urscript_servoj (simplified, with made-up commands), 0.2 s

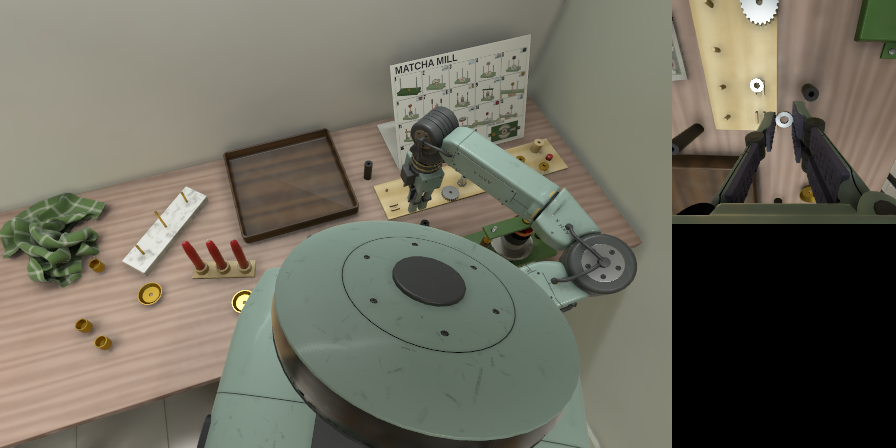R joints 74 109 -76 124 -66 90 115, 597 -49 89, 1 0 -100, -89 -46 -1, 19. Torso joints 612. Base. Camera 10 53 941, 50 8 -86, 14 -99 -1
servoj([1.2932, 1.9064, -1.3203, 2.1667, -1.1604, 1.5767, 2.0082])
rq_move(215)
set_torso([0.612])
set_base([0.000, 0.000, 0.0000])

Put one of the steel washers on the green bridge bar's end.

servoj([1.4138, 1.8914, -1.2258, 2.1700, -1.1112, 1.6656, 1.9059])
rq_move(227)
set_base([0.000, 0.000, 0.0004])
